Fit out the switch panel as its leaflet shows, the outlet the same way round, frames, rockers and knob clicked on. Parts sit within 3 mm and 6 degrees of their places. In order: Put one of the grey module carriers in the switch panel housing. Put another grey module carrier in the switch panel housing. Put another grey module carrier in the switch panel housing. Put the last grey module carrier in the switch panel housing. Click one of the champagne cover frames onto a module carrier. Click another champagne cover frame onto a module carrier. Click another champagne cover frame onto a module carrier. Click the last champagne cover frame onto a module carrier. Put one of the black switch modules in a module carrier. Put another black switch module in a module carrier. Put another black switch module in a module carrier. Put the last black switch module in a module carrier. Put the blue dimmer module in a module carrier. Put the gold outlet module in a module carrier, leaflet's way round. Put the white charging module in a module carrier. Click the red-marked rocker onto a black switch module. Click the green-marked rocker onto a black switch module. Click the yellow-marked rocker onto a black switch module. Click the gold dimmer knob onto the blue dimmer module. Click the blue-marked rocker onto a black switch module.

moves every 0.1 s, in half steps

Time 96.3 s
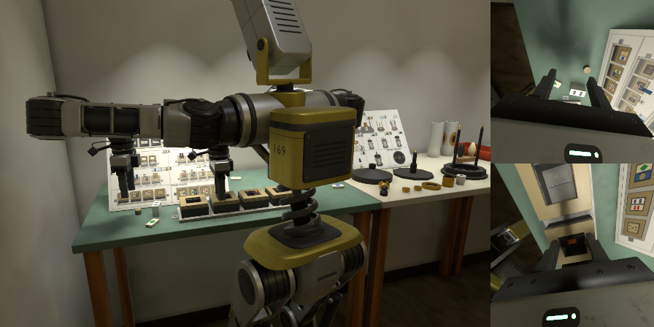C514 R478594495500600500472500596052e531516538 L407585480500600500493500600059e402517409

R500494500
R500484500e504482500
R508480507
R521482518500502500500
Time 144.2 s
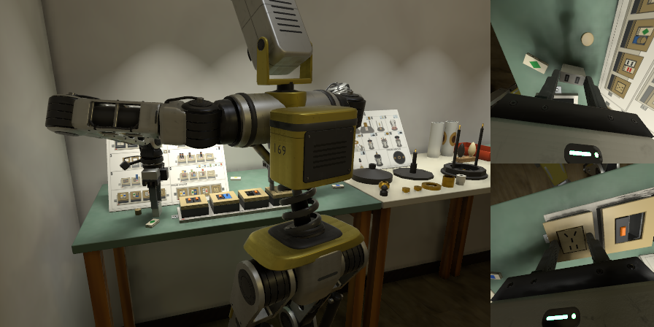C514 R529594510503599489404500472054e588517549 L425599489500600500494500600044e401518427

L500500500
hold
R500498500 L500498500
R500488500 L500486500
R500480504500502500500 L500468500
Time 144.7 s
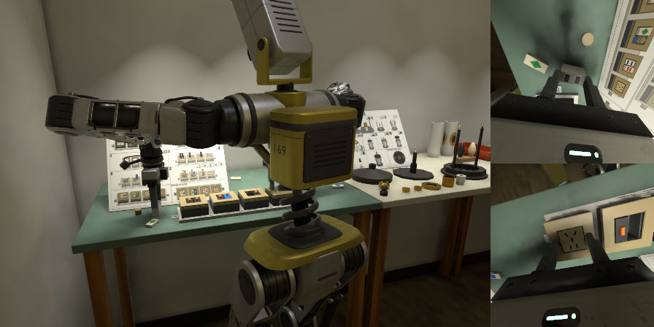C514 R529593510503599489404500472052e588516549 L425597489500600500494500600044e401517426

R500480522500510500500 L506442500
R503486544500518500500 L514422503
R505492575502530500500 L540424507500496500500
R505496601504540500500 L570440509500494500500e508466533
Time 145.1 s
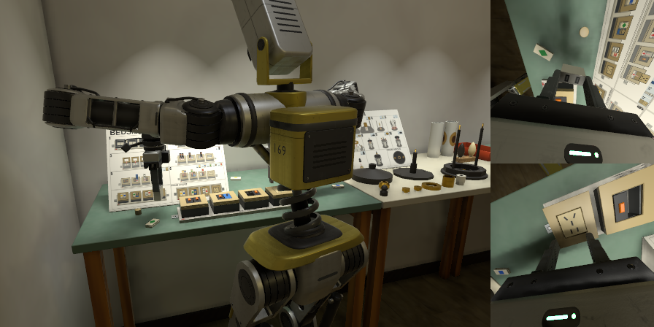C514 R530589519501599489401500486052e595515547 L430583490500600500492500600044e401513425

R504500615504544500500 L597466515500492500500e512466561
R505502621504548500507 L615490516498490500500e518470586
R507502623506548498500 L623500517498490498500
R507500623506548498500e498496500 L625500519500490498500
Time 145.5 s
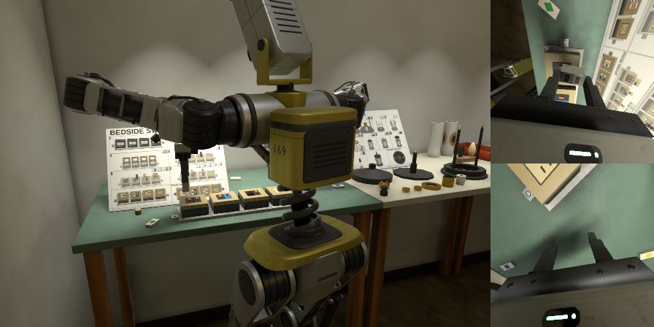C514 R530589542498600491402500517059e601516545 L450578493499600500487500599044e406506443

R505500623504548498500 L625500517500490498500
R505500623504548498500 L625502517500490498500
R505502623506550496500 L625502519500490498500e577486606
R505502623506550496500 L625500519502490498500
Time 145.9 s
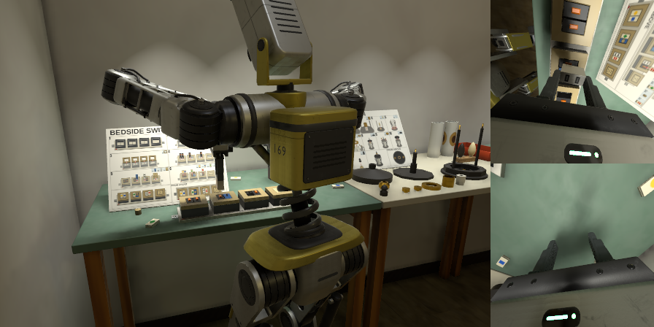C514 R532589570498600495415501552059e597516546 L477579497499600499479500598044e419503468

R505502621504548496500 L613504516502490498500
R505502619504546496500 L595510513500492498500
R505512603504540498500 L559518510
R502524582504532498500 L528520506500498498500
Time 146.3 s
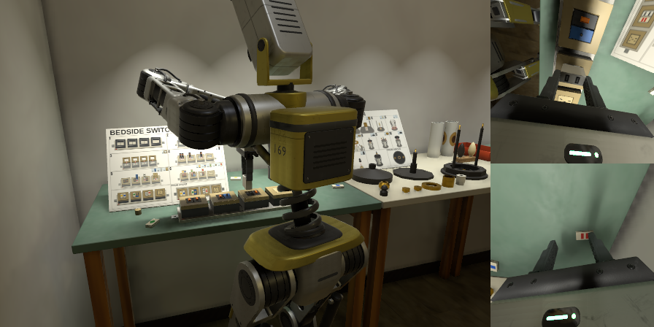C514 R533590598499600498441501581059e584519550 L501581501499600500473500596044e435504482

R501530548504520498500 L510514503
R497530518502508498500
R498518504
R498506500
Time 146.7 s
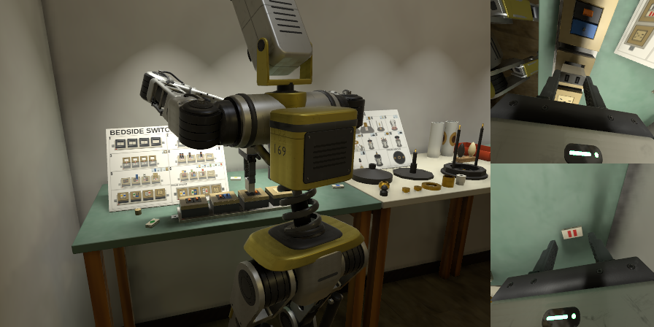C514 R534596605500600499450501586059e577524551 L502583501500600500472500596044e436505483

hold
hold
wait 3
L500502500
L498506502
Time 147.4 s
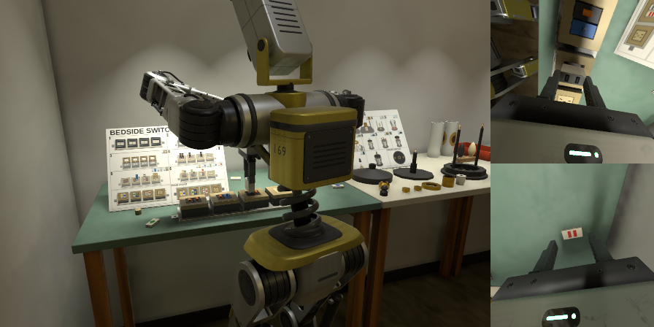C514 R533596605500600500449500586059e578524551 L502583501500600500472500596044e436505483

L498510504
L498512504
L500512502
L500510500
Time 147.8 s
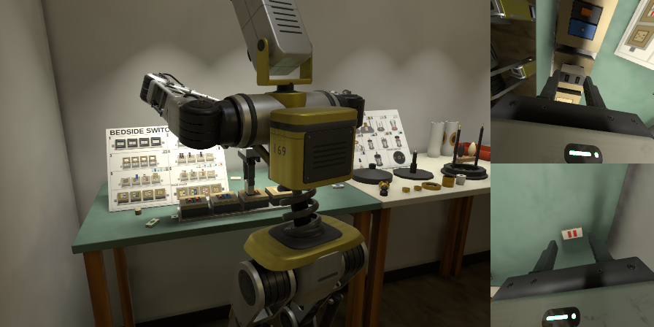C514 R533596605500600500449500586059e578524551 L502585502500600500472500596044e436507484

L500510500
L500512500e504498502
L500512500
L500510500
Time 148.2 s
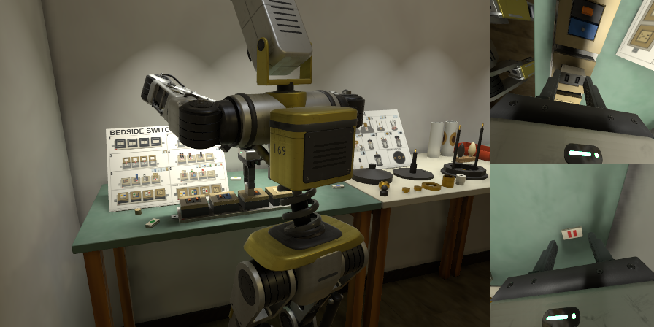C514 R533596605500600500449500586059e578524551 L502588502500600500472500596044e437507484

L500510500
L500510500
L500510500
L500512500
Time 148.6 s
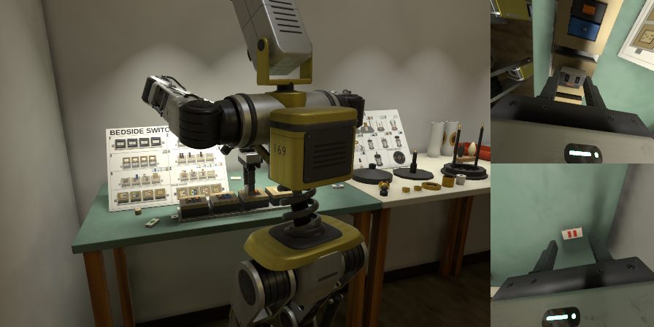C514 R533596605500600500449500586059e578524551 L502590502500600500472500596044e437508485

L500512500
L500512500
L500510500
L500510500
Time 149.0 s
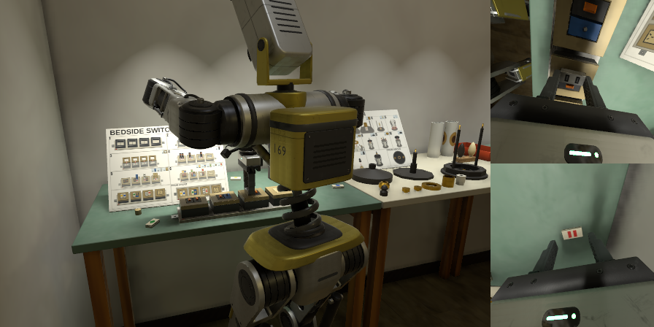C514 R533596605500600500449500586059e578524551 L502593502500600500472500596044e437510485

L500510500
L500506500
hold
hold
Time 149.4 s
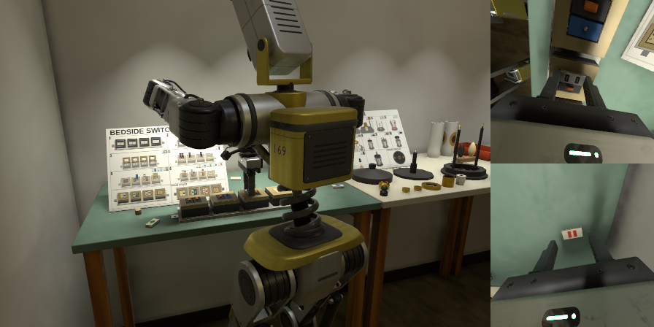C514 R533596605500600500449500586059e578524551 L502594502500600500472500596044e437511486

R500512500500502500500
R502526500500504500500
R502536500500504500500
R502540502502504500500
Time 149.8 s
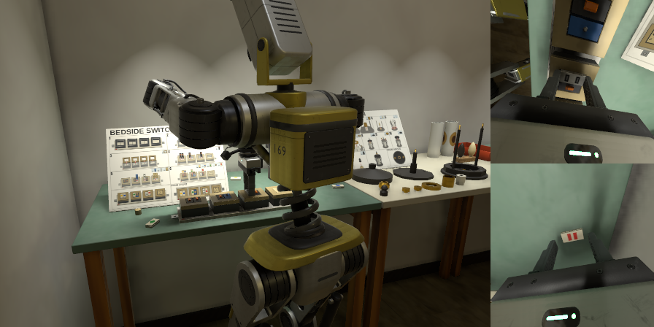C514 R534601605500600499451500587059e577526551 L502594502500600500472500596044e437511486

R500534502
R500526500
R500514500
R500504500500500502474 L500500500500500500510
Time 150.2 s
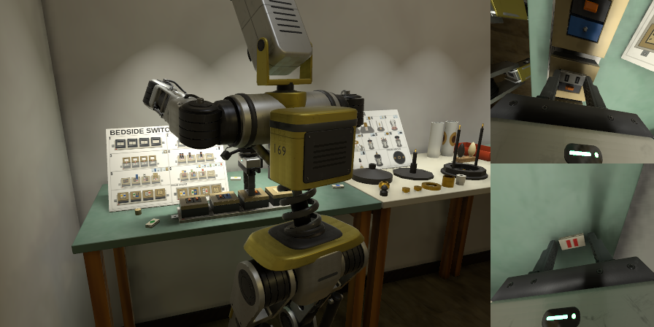C514 R534607605500600500452500588059e576529551 L502594502500600500472500596044e437511486

L500500500500500500508
hold
hold
R500498500 L500498500
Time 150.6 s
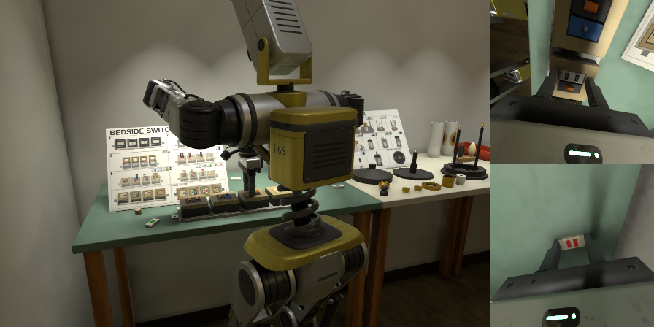C514 R534607605499600500452500588044e576529550 L502594502500600500472500596052e437511486

R500486500 L500490500
R500470500 L496480498
R500446494 L480480493500504500500
R497426482 L459484485500508502500
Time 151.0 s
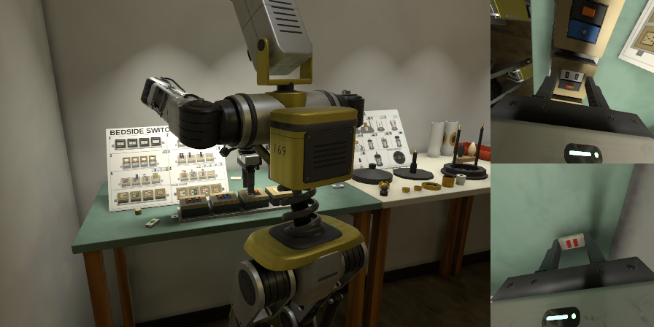C514 R534602605499600500452499588044e578526551 L501591501500600500473500596052e435509484

R487432457500502498500e532444494 L430492471500514502500
R479450428498504498500 L407496461500520500500
R475474402498506500500 L393498456500522500500
R472492388498508500500 L389500456500524500507e417492394
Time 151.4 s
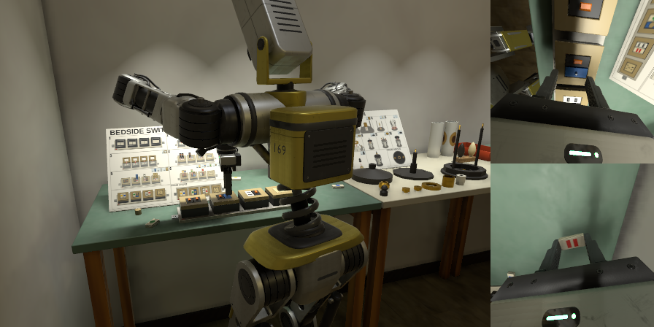C514 R530589593500600501454499589044e587516549 L484589494500600500485500599052e419507469

R470500384498508500500 L389500454500524500500e424494380
R468500381498508500500 L387500454500524502500e433502371
R468500381500508500500 L385500454500524502500e448510362
R468502381500508500500 L385500456500526502500e458530353
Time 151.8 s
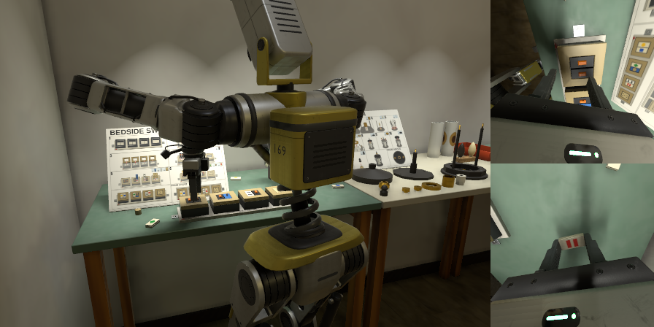C514 R523589564500600501460499592044e591512548 L456589483500600501505499600059e404507440

R468500381498506500500 L387500456500526502500e473546350
R468500381498506500500 L389504454498524502500e490554359
R468502383498508500500 L401512459498520502500
R468500383498508500500 L418522468498516502500
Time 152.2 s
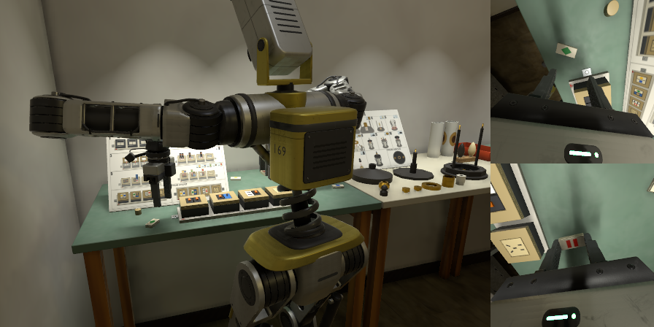C514 R517589537500600501465499594044e584510549 L433590473501600501523499597059e402518410

R468500383498508500500 L451528482
R470500384498508502500e420490500 L480528495500504502500
R473502396500506502500 L494518500
R476502412500506500500
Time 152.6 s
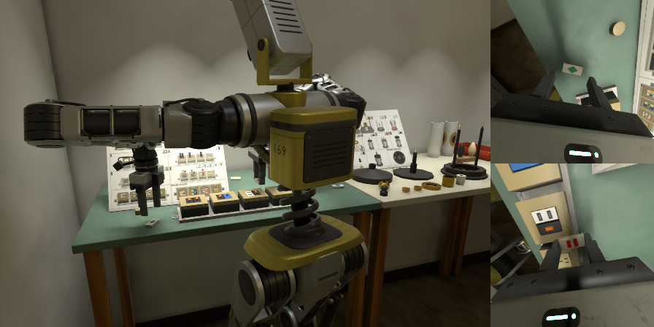C514 R510589513499600501470499595044e567508549 L427596470500600500528500596059e403520405

R484504439
R492506467498502500500
R497504488
hold
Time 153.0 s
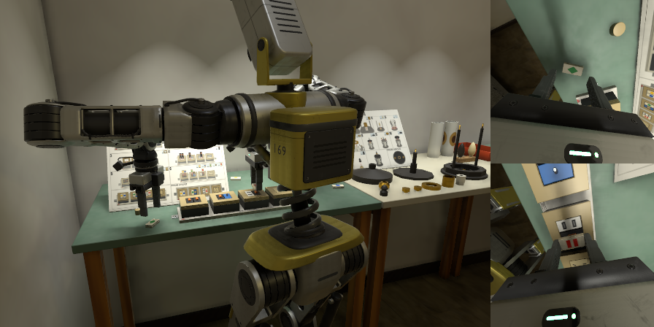C514 R508590503500600500472500596044e559509548 L427596470500600500528500596059e403521405

hold
hold
hold
R500504500
R500508500
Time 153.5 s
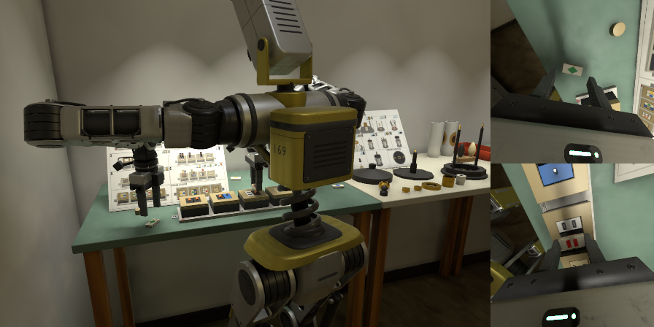C514 R508590503500600500472500596044e559509548 L427596470500600500528500596059e403520405

R500510500500502500500
R500512500
R500512500
R498510500
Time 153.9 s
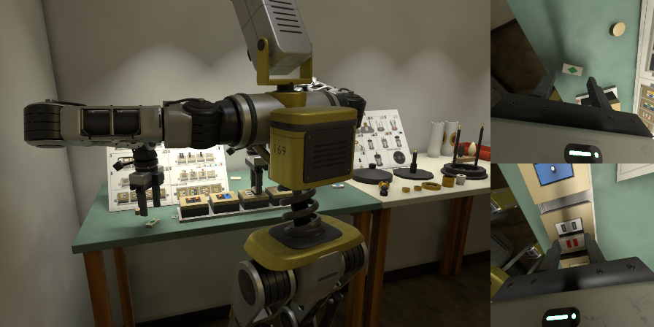C514 R508593503500600500473500596044e558511548 L427596470500600500528500596059e403520405

R498510500
R500512500
R502512500
R502516500
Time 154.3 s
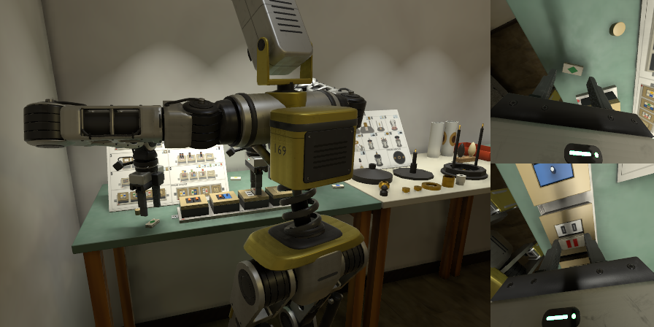C514 R508594503499600500473500596044e558512548 L427596470500600500528500596059e403520405

R502520502500500500500
R502524502
R500500502
hold
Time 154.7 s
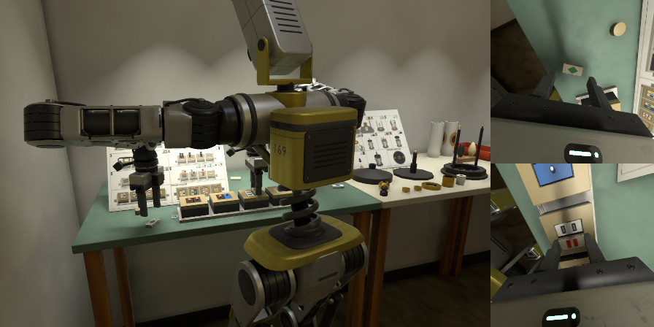C514 R508594504499600500473500596044e558512548 L427596470500600500528500596059e403521405

R500502500
hold
hold
hold
L500512500
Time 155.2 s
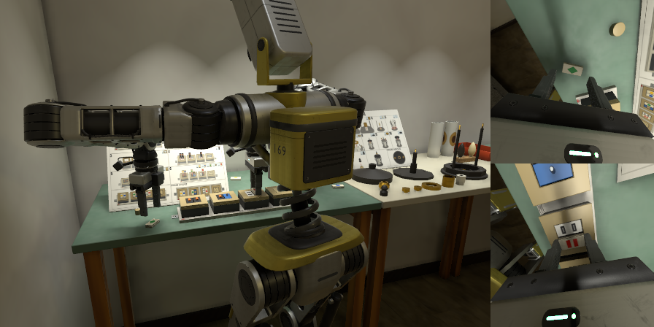C514 R508594503499600500473500596044e558512548 L427596470500600500528500596059e403521405

L502526500
L502538500
L502542500
L502536500
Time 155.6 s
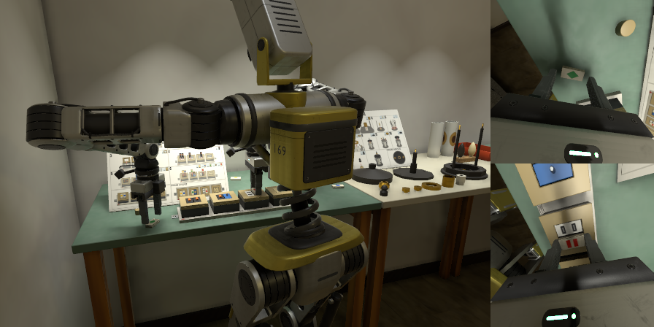C514 R508594503499600500473500596044e558512548 L427603470500600500528500596059e402522408

L500526500
L500514500
R500500500500500500510 L500504500500500500474
R500502500500500500508 L500500500
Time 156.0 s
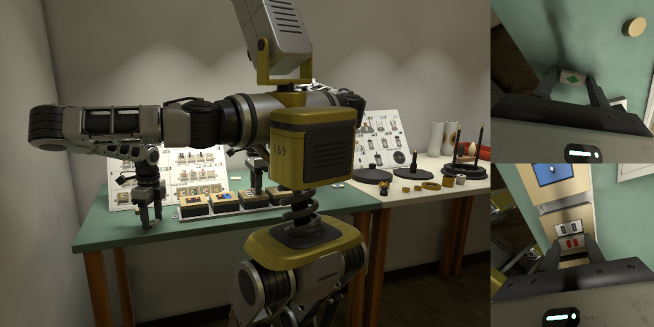C514 R508594503499600500473500596044e558512548 L427607470500600500528500596044e402522410

hold
hold
hold
hold
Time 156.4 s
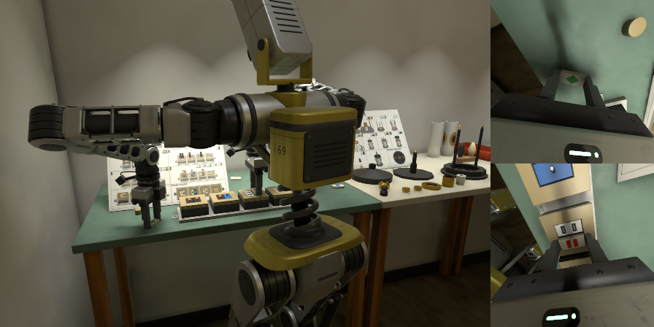C514 R508594503499600500473500596052e558512548 L427607470500600500528500596044e402522409

R500498500 L500498500
R500486500 L500488500
R500474502500502500500 L500474500
R499468512500514500500 L504452502500498500500
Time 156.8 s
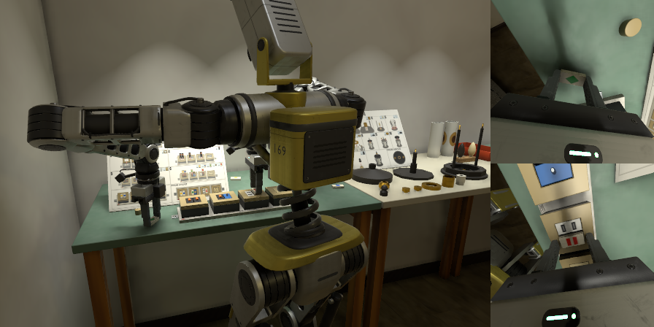C514 R508591504499600500473500596052e559510548 L427604470500600500528500596044e402522408

R498468524500530500500 L512436505498496500500
R497480540500548500500 L529434514498490500500
R494492556500560500500 L552446526500484500500
R487498575500568500500e528498502 L575468538500476500500
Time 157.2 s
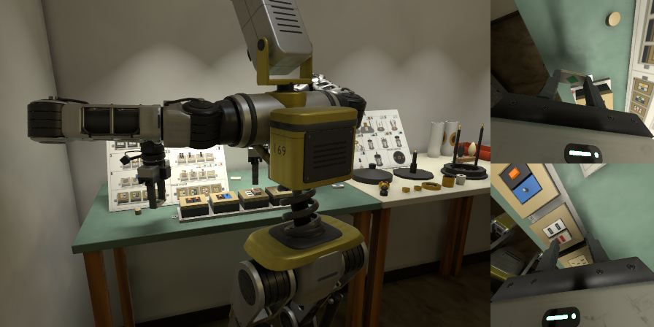C514 R507586510499600500501500600052e565508549 L432592473500600500522500597044e402519411

R479500591500570498507e520498501 L593488543500470498500
R473502602500572500500e516506503 L601498547500468498500
R470502606500572500500e506510502 L603500548500468498500
R468500612500570500500e494510502 L603500548500468498500
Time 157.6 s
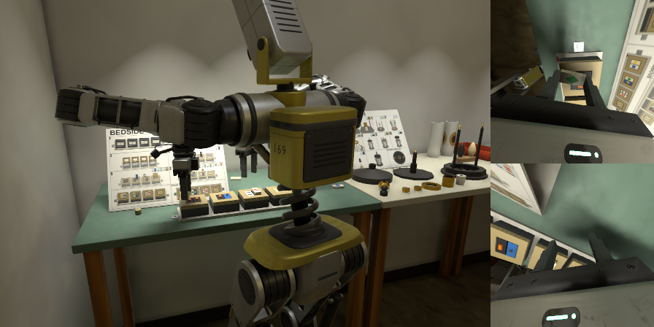C514 R501586534500600500558500581059e568509549 L455589484499600500497500600044e403514438

R466500614500570500500e482510501 L599500547500468500500
R466500614500570500500 L587502542500472498500
R466502614502570500500 L574502535502476498500
R464502612502570500500 L549504522502484498500
